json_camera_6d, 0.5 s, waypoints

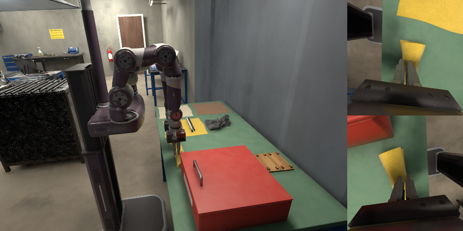R 15 192 1034, 4 92 40, -99 8 -10, 10. L -1 144 1145, 4 91 40, 99 -9 11, 10. Base. Camera 631, -4 -92 -40
{"right": {"position": [0.015, 0.192, 1.034], "rotation": [0.125, 0.391, -0.912, -0.991, 0.083, -0.100], "gripper": 0.010}, "left": {"position": [-0.001, 0.144, 1.145], "rotation": [-0.134, -0.393, 0.910, 0.990, -0.093, 0.105], "gripper": 0.010}, "base": [0.000, 0.000, 0.000]}

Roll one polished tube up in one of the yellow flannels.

{"right": {"position": [0.044, 0.173, 1.031], "rotation": [0.125, 0.390, -0.912, -0.991, 0.084, -0.100], "gripper": 0.010}, "left": {"position": [0.028, 0.127, 1.141], "rotation": [-0.135, -0.395, 0.909, 0.990, -0.091, 0.108], "gripper": 0.010}, "base": [0.000, 0.000, 0.000]}
